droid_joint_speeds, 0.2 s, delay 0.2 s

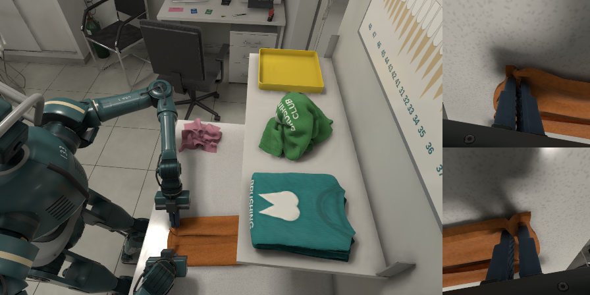R joints 46 44 -47 111 -96 85 -42, 413 -116 930, -4 50 -87, -100 -9 0, 8. L joints 89 34 -102 112 -92 49 -8, 403 -3 929, 5 -49 -87, 100 8 1, 4. Torso joints 406. Base. Camera 583 -357 1813, -4 62 -78, 100 6 0

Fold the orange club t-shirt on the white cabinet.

[0.02, -0.01, 0.02, 0.00, 0.02, 0.00, 0.00, 0.93, 0.02, 0.02, 0.03, 0.01, 0.02, 0.00, -0.01, 0.93, 0.000, 0.000, 0.000, 0.00]
